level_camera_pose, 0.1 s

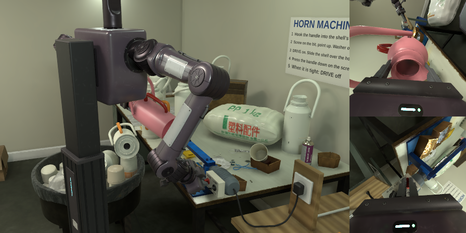R 108 591 1085, 51 57 65, -29 -60 75, 7. L -196 462 1684, 69 27 -67, -19 96 18, 83. Base. Camera 712, 0 30 95, 100 0 0
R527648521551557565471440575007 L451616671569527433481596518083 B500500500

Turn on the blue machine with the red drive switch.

R528648521548549573475428565000 L451615671569526433481597518073
